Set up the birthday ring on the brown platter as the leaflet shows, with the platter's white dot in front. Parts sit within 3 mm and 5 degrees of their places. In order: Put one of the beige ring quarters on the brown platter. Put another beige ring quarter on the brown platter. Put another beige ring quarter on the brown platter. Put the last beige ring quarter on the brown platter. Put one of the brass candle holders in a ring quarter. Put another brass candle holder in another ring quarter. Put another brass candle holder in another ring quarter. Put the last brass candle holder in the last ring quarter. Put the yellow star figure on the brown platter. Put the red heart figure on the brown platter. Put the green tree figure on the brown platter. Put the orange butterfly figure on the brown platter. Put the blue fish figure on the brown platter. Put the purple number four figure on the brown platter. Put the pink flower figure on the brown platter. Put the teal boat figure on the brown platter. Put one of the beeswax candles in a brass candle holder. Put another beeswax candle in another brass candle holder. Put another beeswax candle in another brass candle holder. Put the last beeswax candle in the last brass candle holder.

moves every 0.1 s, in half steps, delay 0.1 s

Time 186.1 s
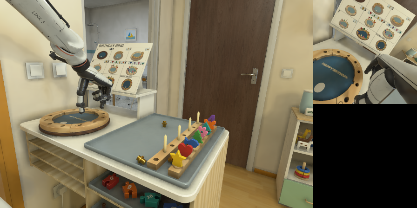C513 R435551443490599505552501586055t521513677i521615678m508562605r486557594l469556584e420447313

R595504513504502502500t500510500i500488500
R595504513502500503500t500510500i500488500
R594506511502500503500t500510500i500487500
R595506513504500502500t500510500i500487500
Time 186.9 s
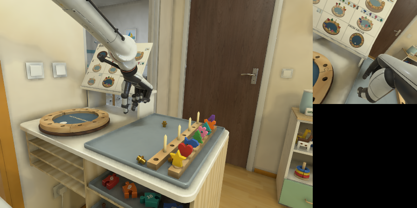C513 R475553451483598508551501586017t521538677i522590678m509562605r486557594l469556584e432452327

R595506513504502502500t500501500i501499500m500500501r500500501l501500500
R593506512504502502500t500503499i501498499m500500501r501500500
R591508510504500502500t501513497i501491497m500500497r500500497l500500498
R587512511504500502500t500501500i499503500m500501500r499500500l500500501
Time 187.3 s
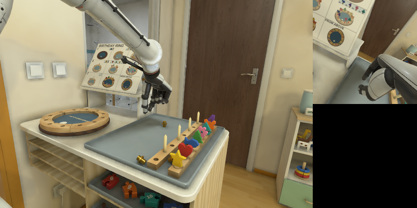C513 R498554454480597510551501586006t522545676i523584677m509562606r486557594l470556584e445458337

R581516510504500502500t500501500i499500500m500500499r499500500l501500500
R569520510504500502500t499493502i498509502m500500502r500500502l500500501
R548526505
R526528501503502500500
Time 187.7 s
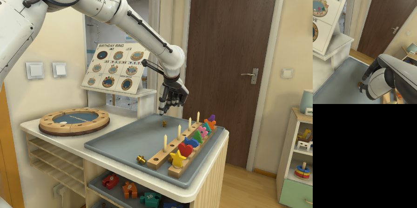C513 R515558457477597512550501587005t522547676i522584677m509562605r486557593l470556584e455466343

R510518500
hold
hold
hold
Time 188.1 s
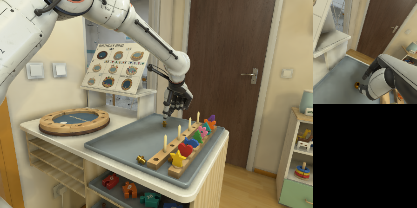C513 R516561458477597513551500586007t521546676i522586677m509562606r486557594l469556584e456467343

hold
R502500496
R501500494
hold
hold
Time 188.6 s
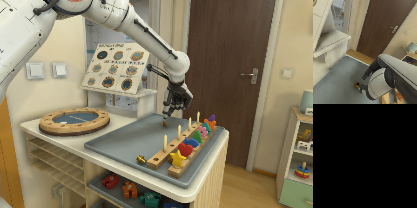C513 R516561457478597513551500586007t521546676i522586677m509562606r486557594l469556584e456466343

hold
R491518504
R481538508
R485546506i500501500m499500500
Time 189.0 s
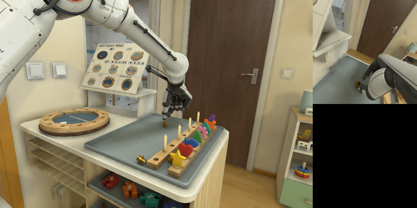C513 R514565459478597513551500586008t521546676i522586677m509562606r486557594l469556584e456467344

R496540501
R500524497
Ri500501501
Rt500501500
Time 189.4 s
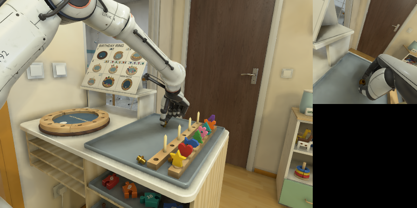C513 R514570459478597513551500586008t521545676i522586677m508562606r486557594l469556584e457468345

Rt500506499i500497499m500499498r500500498l501500499
Rt500500501i499500500m501499500r500500501l501500500
Rt500499500r500500501
R499502498i499503501r500500501
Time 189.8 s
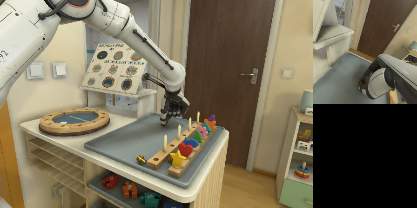C513 R514570459478597513551500586005t521547677i522586678m509562605r486557593l470556584e457468345

Rt500498500
Rt500499500
hold
Ri500500499
Ri500499500
Rt500505500i500495500
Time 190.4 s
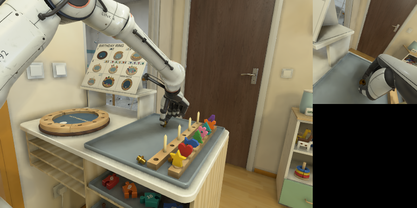C513 R513570459478597513551500586008t521545677i522587678m509562606r486557594l470556584e456468345

Ri500496500
Rt500501500i500500499
Rt501503499i501496499m500500499r500500499
Rt501505498i501494498m500500495r500500496l500500496
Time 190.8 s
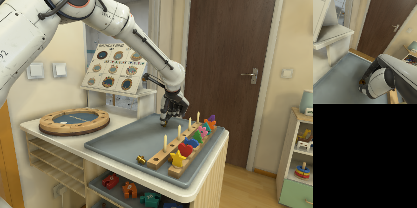C513 R513570459478597513551500586005t521547677i522585678m509562606r486557594l470556584e456468345

Rl501500496
R500498497t500505499m500500495r500500496l501501496
R500490497t500506499m500500495r500500496l501501496
R493474497502502499500r500500496
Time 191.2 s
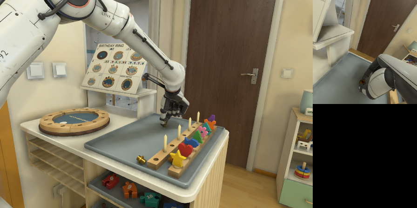C513 R513569459478597513551500586002t522549676i523582677m509562599r486557589l470557579e456468345

R482458496500504500500t500503499i500498500m500500496r500501496l500501497
R458452493500510500500t500502499i500499500m500501496l500501498
R430460489500518500500i500497500m500501498r500502498
R419470490500520500500t500503499i500496499m500500499
